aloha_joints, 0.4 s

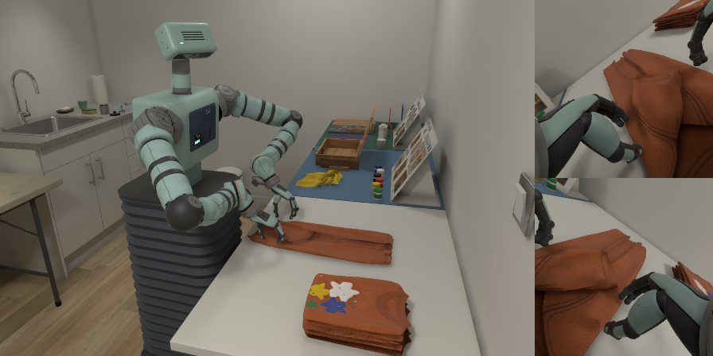R joints 47 47 -83 127 34 -90 132, 349 -83 37, 0 22 -97, 100 -1 0, 40, tips 13 13 105, 18 65 105, 3 67 105. L joints 62 48 -100 129 34 -89 149, 341 90 36, 1 -22 -98, -100 -4 0, 40, tips 12 -12 104, 18 -66 105, 3 -65 105. Torso joints 297. Base. Camera 737 -1189 690, -31 88 -35, 94 33 -3
[1.086, 0.830, -1.753, 2.245, 0.592, -1.560, 2.598, 0.50, 0.012, -0.012, 0.104, 0.018, -0.066, 0.105, 0.003, -0.065, 0.105, 0.826, 0.829, -1.452, 2.222, 0.591, -1.564, 2.301, 0.50, 0.013, 0.013, 0.105, 0.018, 0.065, 0.105, 0.003, 0.067, 0.105, 0.297, 0.000, 0.000, 0.000]

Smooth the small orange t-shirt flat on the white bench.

[1.217, 0.767, -1.732, 2.047, 0.792, -1.471, 2.409, 0.50, 0.013, -0.013, 0.104, 0.018, -0.066, 0.105, 0.003, -0.065, 0.106, 0.962, 0.755, -1.434, 2.019, 0.769, -1.577, 2.191, 0.50, 0.013, 0.013, 0.105, 0.018, 0.066, 0.105, 0.004, 0.066, 0.105, 0.298, 0.000, 0.000, 0.000]
